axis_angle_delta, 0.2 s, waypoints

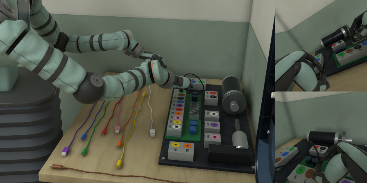R 610 82 920, 19 72 -67, 97 -26 0, 3, tips 15 27 91, 16 47 92, 5 37 53. L 545 226 916, 26 -31 -91, -96 -2 -26, 3, tips 14 -27 91, 16 -47 92, 5 -38 53. Base. Camera 312 -1220 1484, 9 91 -40, 100 -10 1

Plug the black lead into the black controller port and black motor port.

right position: -0.1 0.0 -0.1; rotation: 0.70 -0.71 -0.03 0.3; gripper: 0.0; thumb: 0.1 1.9 -1.2; index: 0.4 -1.8 -1.3; middle: 0.0 0.0 0.0
left position: -0.1 0.0 0.0; rotation: -0.26 -0.95 -0.15 0.4; gripper: 0.0; thumb: 0.3 -1.8 -1.1; index: 0.3 1.8 -1.3; middle: 0.0 0.0 0.0
base: 0.0 0.0 0.0
